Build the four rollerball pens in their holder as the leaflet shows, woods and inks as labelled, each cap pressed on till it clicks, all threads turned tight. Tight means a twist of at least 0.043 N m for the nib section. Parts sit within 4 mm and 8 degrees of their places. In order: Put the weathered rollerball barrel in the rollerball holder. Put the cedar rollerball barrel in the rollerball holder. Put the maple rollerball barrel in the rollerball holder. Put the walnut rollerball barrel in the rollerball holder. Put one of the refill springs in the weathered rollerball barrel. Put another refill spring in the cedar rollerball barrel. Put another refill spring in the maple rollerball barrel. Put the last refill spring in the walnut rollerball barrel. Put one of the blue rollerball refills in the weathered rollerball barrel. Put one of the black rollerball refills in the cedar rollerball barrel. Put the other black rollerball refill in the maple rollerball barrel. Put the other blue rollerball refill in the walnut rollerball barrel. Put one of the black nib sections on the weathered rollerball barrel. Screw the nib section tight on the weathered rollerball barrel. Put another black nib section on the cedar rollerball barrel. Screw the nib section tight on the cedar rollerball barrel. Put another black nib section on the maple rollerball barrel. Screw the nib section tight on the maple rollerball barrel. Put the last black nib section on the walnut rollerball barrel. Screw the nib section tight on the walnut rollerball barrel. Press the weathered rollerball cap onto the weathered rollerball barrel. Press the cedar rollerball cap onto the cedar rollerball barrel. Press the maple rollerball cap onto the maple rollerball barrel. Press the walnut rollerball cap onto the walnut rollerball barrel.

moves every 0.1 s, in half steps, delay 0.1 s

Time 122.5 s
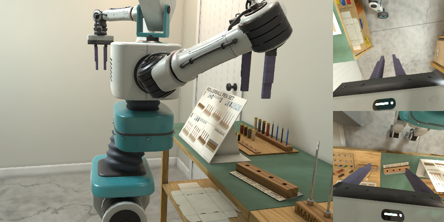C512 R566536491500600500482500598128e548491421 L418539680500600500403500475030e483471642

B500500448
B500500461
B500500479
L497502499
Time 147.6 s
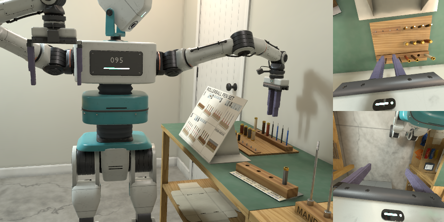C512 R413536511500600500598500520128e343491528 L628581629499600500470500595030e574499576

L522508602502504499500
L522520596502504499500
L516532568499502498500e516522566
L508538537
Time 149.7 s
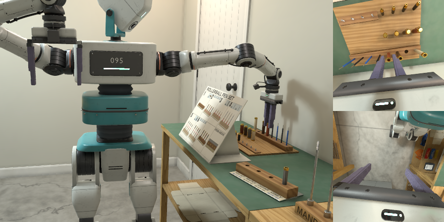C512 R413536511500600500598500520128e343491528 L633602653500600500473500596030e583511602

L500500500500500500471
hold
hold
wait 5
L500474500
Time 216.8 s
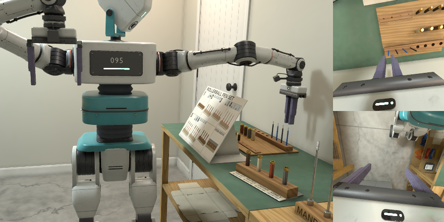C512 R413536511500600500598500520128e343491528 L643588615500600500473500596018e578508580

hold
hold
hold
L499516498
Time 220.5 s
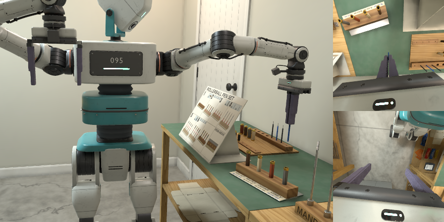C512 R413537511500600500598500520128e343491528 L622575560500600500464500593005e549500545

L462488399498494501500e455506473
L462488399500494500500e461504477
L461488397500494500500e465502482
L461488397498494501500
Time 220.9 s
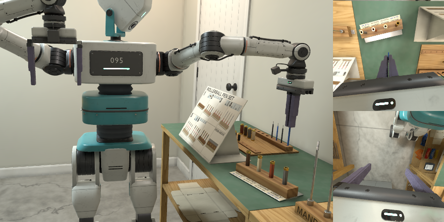C512 R413536511500600500598500520128e343491528 L614572537500600501459500591005e539501539

L462488399498494501500
L462490399498494501500
L463494403498494501500
L472506423
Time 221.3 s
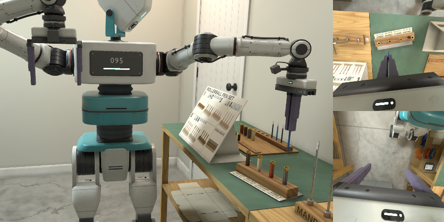C512 R413536511500600500598500520128e343491528 L605569515500600501455499589005e533504536

L480516448
L491518473
L499516492e500502500
L500510500e500498500
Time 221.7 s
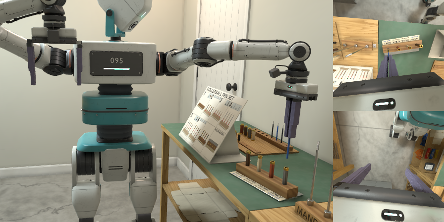C512 R413536511500600500598500520128e343491528 L601572502500600500454500589005e533507535

L500504500e500498500
L500502500
hold
hold
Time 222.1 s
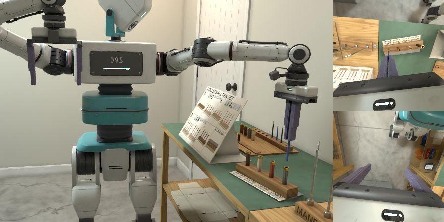C512 R413536511500600500598500520128e343491528 L601573502500600500454500589005e533507535

hold
L502516499
L502532499
L502534499
L500532500
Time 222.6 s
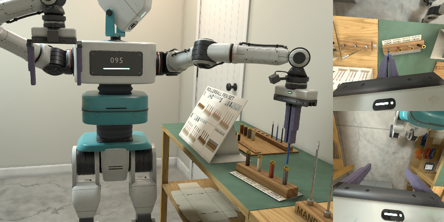C512 R413537511500600500598500520128e343491528 L601577502500600500454500589005e533509535

L500536500
L500544500
L500550500
L500548500
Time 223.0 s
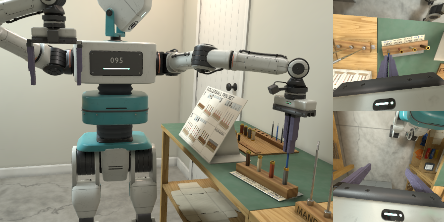C512 R413536511500600500598500520128e343491528 L601585502500600500454500589005e533513534

L500542500e497518499
L500536500500500500513e503510501
L500520500e503504501
L500506500e498502501
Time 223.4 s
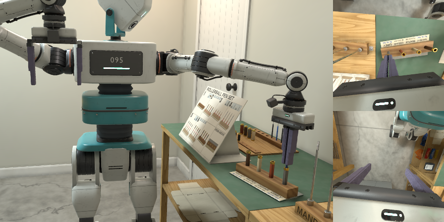C512 R413536511500600500598500520128e343491528 L601594502500600500454500589005e534518534

Le496504499
hold
hold
hold
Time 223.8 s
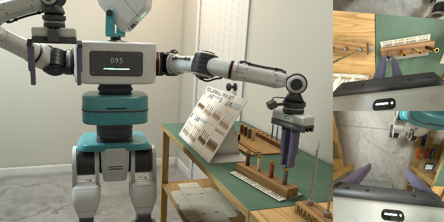C512 R413536511500600500598500520128e343491528 L601596502500600500454500589018e533518534

hold
L500480500
L500458500
L500438500
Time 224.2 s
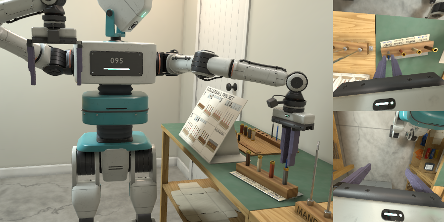C512 R413537511500600500598500520128e343491528 L601593502500600500454500589018e533518534

L502428506
L511432532e500454506
L522444565
L527466588500504500500
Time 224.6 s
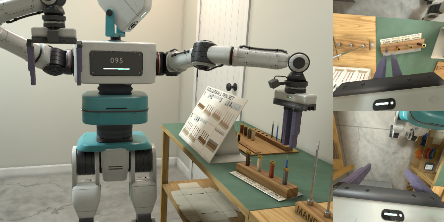C512 R413536511500600500598500520128e343491528 L603578507500600500454500589018e533510535

L530486597500506500500
L533498599502506499500e518482511
L534500601502506499500
L532502603502506499500
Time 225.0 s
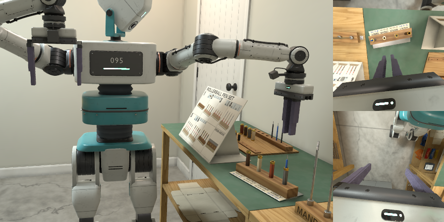C512 R413537511500600500598500520128e343491528 L609575528500600499457501590018e534504536

L534504602502506499500
L534504601503506501500
L534504601e543488528
L532504601500504500500
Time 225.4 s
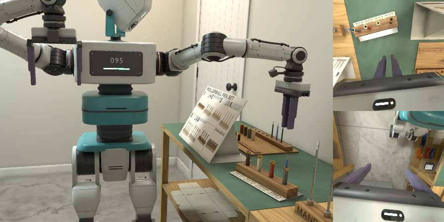C512 R413536511500600500598500520128e343491528 L616576548500600500461500592018e541502540

L532502601500506500500
L534502601502506499500
L534504601502504499500
L534504601500504500500e552496548
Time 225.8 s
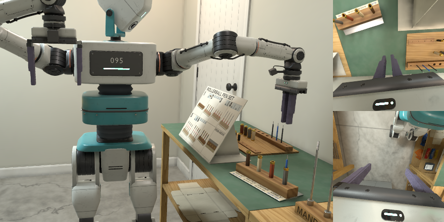C512 R413536511500600500598500520128e343491528 L624576573500600500465500594018e552500548

L534502601500504500500e552494554
L532502601502504499500e551498557
L532504601501506497500
L534506601499508498500
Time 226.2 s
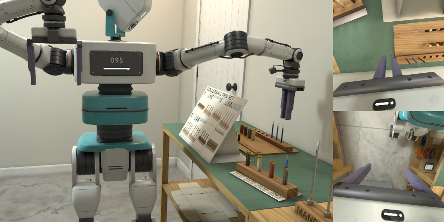C512 R413536511500600500598500520128e343491528 L631577596499600500469500595018e564500560

L533508599500508500500
L532518597
L530528589501502497500e536516570
L521536563
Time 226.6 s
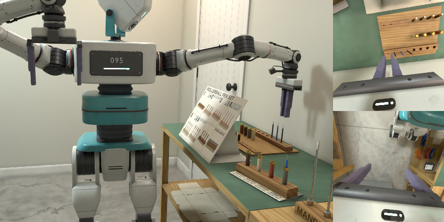C512 R413536511500600500598500520128e343491528 L637579615499600500473500596018e575503576

L511540532
L504530511
L503518501
L500510500
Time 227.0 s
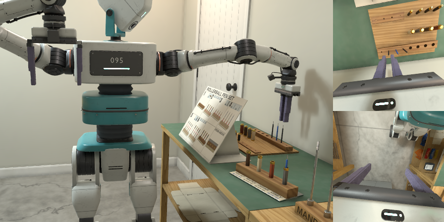C512 R413536511500600500598500520128e343491528 L640587624500600500473500596018e579506584

L500506500500500500500
hold
hold
hold
L499516498
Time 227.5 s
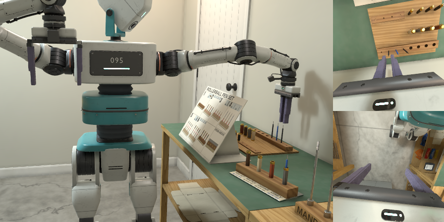C512 R413536511500600500598500520128e343491528 L641588624500600500473500596018e579507584

L499534498
L500542500
L500542500
L500536500
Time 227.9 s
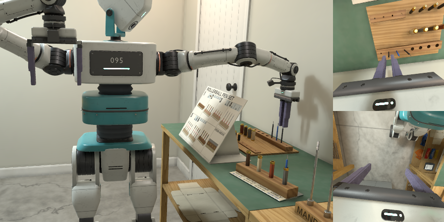C512 R413536511500600500598500520128e343491528 L640593624500600500473500596018e579510584

L500528500
L500516500
hold
hold
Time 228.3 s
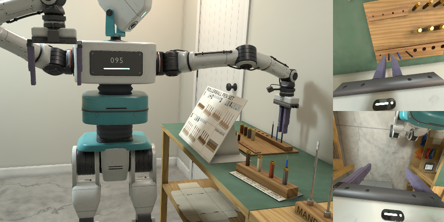C512 R413536511500600500598500520128e343491528 L640601624500600500473500596018e580512585

L500500500500500500482
hold
hold
hold
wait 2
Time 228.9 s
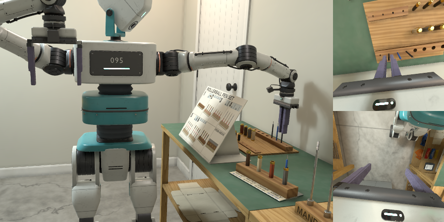C512 R413536511500600500598500520128e343491528 L640601624500600500473500596006e580512585

hold
hold
L500488500
L500476500
L500464500
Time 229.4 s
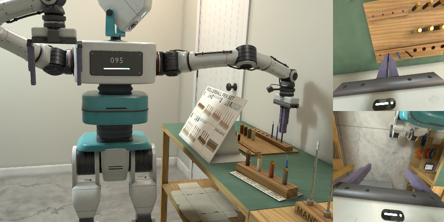C512 R413536511500600500598500520128e343491528 L640600624500600500473500596005e580512584

L499456496e494478494
L490440476e485466475
L480426454e473462452
L468436430501498502500e464464436
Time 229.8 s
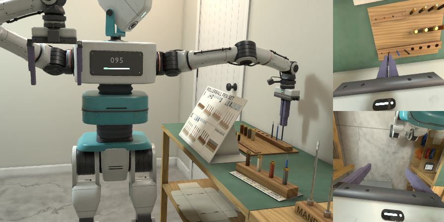C512 R413536511500600500598500520128e343491528 L640592623500600500473500596005e578507581

L461458414501494502500e454468427
L459474404501492502500
L459482402501494502500
L457488403501494502500
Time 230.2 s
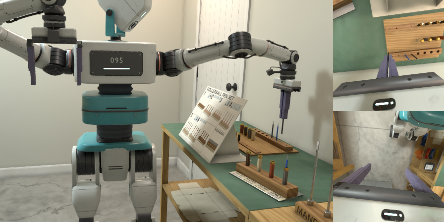C512 R413536511500600500598500520128e343491528 L632579604501600500470500595005e568500565

L456488401498494501500
L456488401498494501500e439490444
L456488401499494503500e437490451
L456486401501496502500e439496455
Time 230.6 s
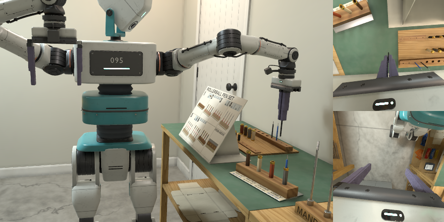C512 R413536511500600500598500520128e343491528 L622576582501600500465500594005e554498551

L459486402501496502500e438500460
L459488402498494501500e442502465
L457488403498494501500e441502469
L456488401498494501500e442502473
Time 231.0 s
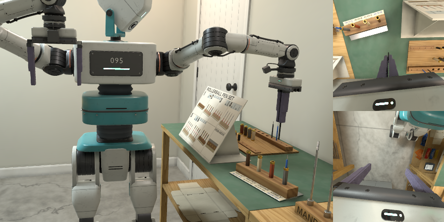C512 R413536511500600500598500520128e343491528 L613573560500600500462500592005e540498541

L458486400500494500500e448504477
L458486400500494500500
L459488402498494501500
L459492402498494501500
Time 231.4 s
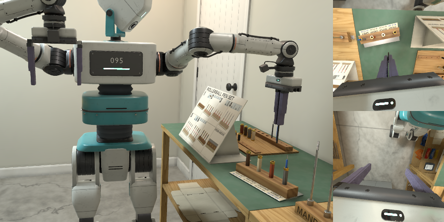C512 R413536511500600500598500520128e343491528 L604570538501600501457500590005e528499536

L460496406498494501500
L466506425e478506492
L479516450
L490518476
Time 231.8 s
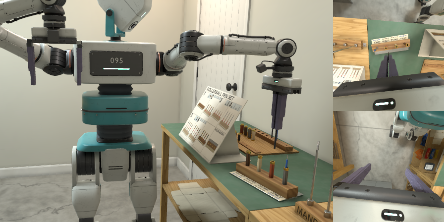C512 R413536511500600500598500520128e343491528 L595570519500600500453500589005e521502533

L498516494
L500510500
L500506500
hold
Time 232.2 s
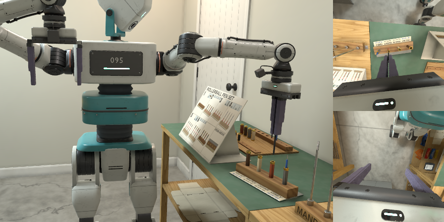C512 R413537511500600500598500520128e343491528 L594573516500600500454500589005e520503532

hold
hold
L501516502
L501532502
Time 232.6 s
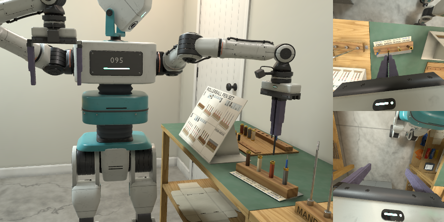C512 R413536511500600500598500520128e343491528 L594574516500600500454501589005e520504532

L503534501
L502530499
L500536500
L500544500
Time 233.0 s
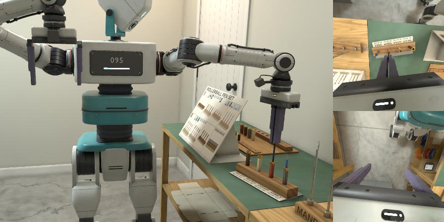C512 R413536511500600500598500520128e343491528 L594580516500600500454500589005e521507532

L500550500e501518497
L500550500
L500544500
L500536500500500500513
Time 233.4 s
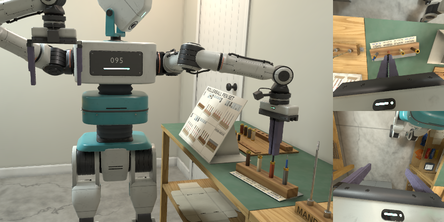C512 R413536511500600500598500520128e343491528 L594592516500600500454500589005e521512531

L500520500
hold
hold
hold
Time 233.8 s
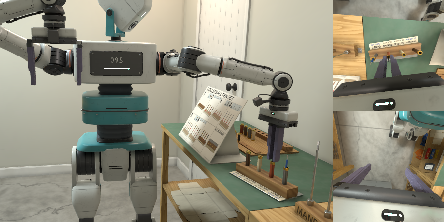C512 R413536511500600500598500520128e343491528 L594596516500600500454500589018e521515531

hold
hold
hold
L500480500
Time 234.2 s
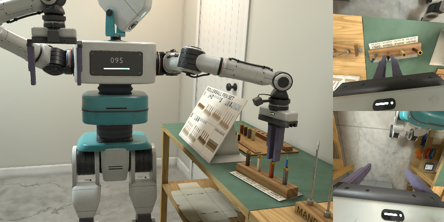C512 R413536511500600500598500520128e343491528 L594596516500600500454500589018e521515531

L500458500
L500438500
L502428506e498460507
L511432534e503458509
